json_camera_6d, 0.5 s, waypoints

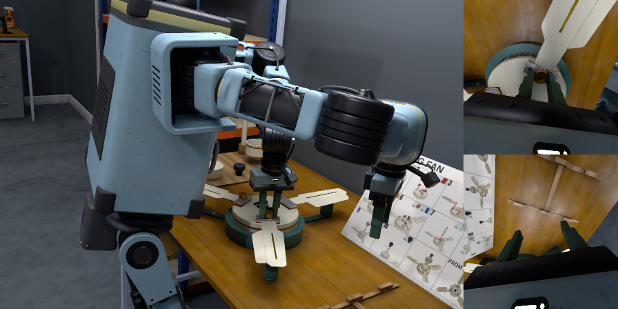R 319 151 1018, -6 94 33, -49 26 -83, 74. L 99 156 1279, -7 93 35, -97 1 -24, 25. Base. Camera 668, 6 -94 -34
{"right": {"position": [0.319, 0.151, 1.018], "rotation": [0.872, 0.214, -0.441, -0.486, 0.265, -0.833], "gripper": 0.074}, "left": {"position": [0.099, 0.156, 1.279], "rotation": [0.229, 0.356, -0.906, -0.970, 0.012, -0.241], "gripper": 0.025}, "base": [0.000, 0.000, 0.000]}

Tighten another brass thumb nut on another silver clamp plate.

{"right": {"position": [0.318, 0.151, 1.018], "rotation": [0.872, 0.214, -0.441, -0.486, 0.265, -0.833], "gripper": 0.074}, "left": {"position": [0.097, 0.158, 1.277], "rotation": [0.210, 0.356, -0.910, -0.975, 0.005, -0.223], "gripper": 0.035}, "base": [0.000, 0.000, 0.000]}
